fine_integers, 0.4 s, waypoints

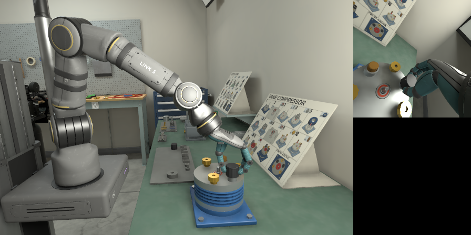R 507 -120 130, 2 2 -100, 95 -32 1, 26, tips 11 20 104, 20 59 105, 6 60 104. Base. Camera 362 -605 368, 2 98 -20, 100 -3 -4
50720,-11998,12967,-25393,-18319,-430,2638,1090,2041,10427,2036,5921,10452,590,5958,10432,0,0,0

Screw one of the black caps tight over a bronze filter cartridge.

50827,-12013,13015,-30997,-5838,-446,1157,1405,3388,10089,1908,5191,10359,554,5314,10285,3,9,0
